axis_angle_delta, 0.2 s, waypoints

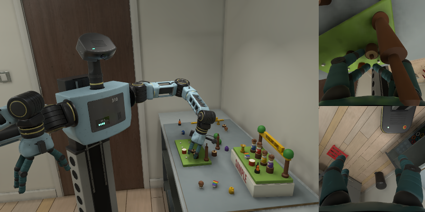R 280 -370 270, 0 0 -100, 0 100 0, 112, tips 19 -66 131, 19 66 131, -19 66 131, -19 -66 131. L 368 319 53, -29 -11 -95, 37 -93 0, 29, tips 18 22 131, 19 -23 131, -19 -11 127, -19 10 127. Base. Camera 926 -560 652, -63 71 -30, 76 65 -5

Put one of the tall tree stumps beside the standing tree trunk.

right rotation: -0.19 -0.98 -0.02 0.1; thumb: 0.0 0.0 0.0; index: 0.0 0.0 0.0; middle: 0.0 0.0 0.0; ring: 0.0 0.0 0.0
left position: 0.0 0.0 0.0; gripper: 4.1; thumb: 0.0 0.6 0.0; index: 0.0 -0.6 0.0; middle: 0.0 -1.3 0.3; ring: 0.0 1.5 0.3
base: 0.0 0.0 0.0
